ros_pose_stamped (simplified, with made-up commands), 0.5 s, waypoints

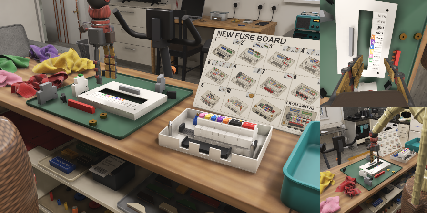R 551 150 111, 0 -1 -100, -91 -42 1, 60. Base. Camera 24 -811 480, 58 70 -42, 77 -63 0
pose: {position: {x: 0.5507, y: 0.1498, z: 0.1111}, orientation: {x: 0.843, y: -0.537, z: 0.002, w: 0.007}}
gripper: {position: 0.0600}
base: {forward: 0.0000, left: 0.0000, turn_left: 0.000}

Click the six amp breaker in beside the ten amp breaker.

pose: {position: {x: 0.5241, y: 0.2895, z: 0.1176}, orientation: {x: 0.851, y: -0.526, z: -0.001, w: 0.005}}
gripper: {position: 0.0605}
base: {forward: -0.0001, left: 0.0002, turn_left: 0.000}
